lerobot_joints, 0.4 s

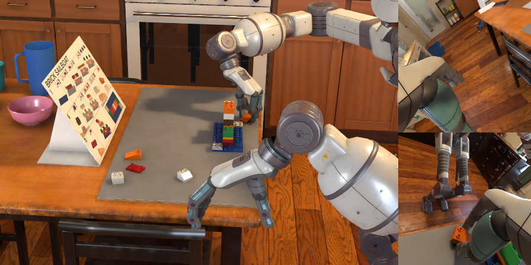R joints 111 67 -81 107 120 -91 -96, 575 -316 31, 0 0 -100, -71 70 0, 12, tips 21 36 153, 24 81 155, 8 54 88. L joints 44 71 25 110 72 -90 11, 621 594 229, 0 0 -100, -100 0 0, 119, tips 21 13 152, 30 -130 154, 6 -130 154. Torso joints 283. Base. Camera 633 1672 969, 5 -89 -45, -100 -6 1
{"right_j1.pos": 110.9, "right_j2.pos": 67.1, "right_j3.pos": -80.7, "right_j4.pos": 107.4, "right_j5.pos": 119.6, "right_j6.pos": -91.0, "right_j7.pos": -95.9, "right_grip.pos": 10, "right_thumb_x.pos": 21.1, "right_thumb_y.pos": 35.6, "right_thumb_z.pos": 153.4, "right_index_x.pos": 23.7, "right_index_y.pos": 81.3, "right_index_z.pos": 155.4, "right_middle_x.pos": 8.3, "right_middle_y.pos": 54.1, "right_middle_z.pos": 88.0, "left_j1.pos": 43.7, "left_j2.pos": 70.8, "left_j3.pos": 24.9, "left_j4.pos": 110.2, "left_j5.pos": 72.3, "left_j6.pos": -90.5, "left_j7.pos": 11.4, "left_grip.pos": 100, "left_thumb_x.pos": 21.4, "left_thumb_y.pos": 13.5, "left_thumb_z.pos": 151.9, "left_index_x.pos": 29.9, "left_index_y.pos": -129.6, "left_index_z.pos": 153.6, "left_middle_x.pos": 5.8, "left_middle_y.pos": -130.1, "left_middle_z.pos": 154.5, "t1.pos": 283.2, "forward.pos": 0.0, "left.pos": 0.0, "turn_left.pos": 0.0}

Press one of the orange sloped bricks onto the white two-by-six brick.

{"right_j1.pos": 113.9, "right_j2.pos": 68.6, "right_j3.pos": -77.3, "right_j4.pos": 109.0, "right_j5.pos": 123.1, "right_j6.pos": -90.1, "right_j7.pos": -85.4, "right_grip.pos": 0, "right_thumb_x.pos": 23.2, "right_thumb_y.pos": 56.0, "right_thumb_z.pos": 147.6, "right_index_x.pos": 26.8, "right_index_y.pos": 59.0, "right_index_z.pos": 148.6, "right_middle_x.pos": 8.4, "right_middle_y.pos": 54.1, "right_middle_z.pos": 82.1, "left_j1.pos": 43.7, "left_j2.pos": 70.7, "left_j3.pos": 24.9, "left_j4.pos": 110.3, "left_j5.pos": 72.3, "left_j6.pos": -90.5, "left_j7.pos": 11.3, "left_grip.pos": 100, "left_thumb_x.pos": 21.4, "left_thumb_y.pos": 13.5, "left_thumb_z.pos": 151.9, "left_index_x.pos": 29.9, "left_index_y.pos": -129.6, "left_index_z.pos": 153.6, "left_middle_x.pos": 5.8, "left_middle_y.pos": -130.1, "left_middle_z.pos": 154.5, "t1.pos": 283.5, "forward.pos": 0.1, "left.pos": -0.2, "turn_left.pos": 0.0}
